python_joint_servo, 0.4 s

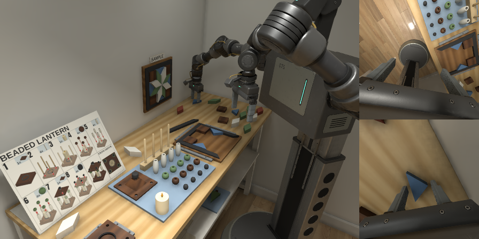R joints 67 89 -122 53 -41 30 -129, 181 -834 27, 0 0 -100, 29 -96 0, 55. L joints 124 -3 -92 124 -67 26 -138, 316 -19 333, 0 0 -100, 0 -100 0, 110. Torso joints 785. Base. Camera 838 773 779, -28 -84 -47, -95 31 3
right.servo_j([1.163, 1.545, -2.126, 0.920, -0.715, 0.515, -2.249])
right.gripper.move(0.055)
left.servo_j([2.163, -0.056, -1.598, 2.156, -1.168, 0.451, -2.415])
left.gripper.move(0.110)
torso.move(0.785)
base.move(0.000, 0.000, 0.000)

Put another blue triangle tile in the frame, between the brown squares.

right.servo_j([1.161, 1.543, -2.127, 0.914, -0.713, 0.519, -2.249])
right.gripper.move(0.015)
